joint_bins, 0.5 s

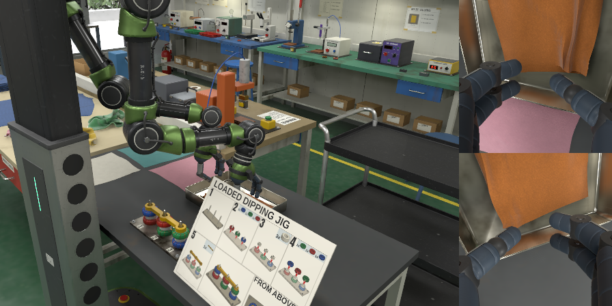R joints 27 -10 99 -7 -109 -18, 370 -365 94, 32 -6 -95, 93 -15 33, 27, tips 0 -23 145, 12 22 147, -12 21 147. L joints -51 19 64 14 -99 41, 403 -164 94, 33 -5 -94, -93 15 -33, 28, tips 0 23 145, 12 -22 147, -12 -22 147. Torso joints 787. Base. Camera -626 -1132 814, 69 60 -41, 66 -75 2

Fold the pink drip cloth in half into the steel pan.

128 128 128 128 128 128 57 128 128 128 128 128 128 128 128 128 128 128 128 128 128 128 55 128 128 128 128 128 128 128 128 128 128 128 128 128
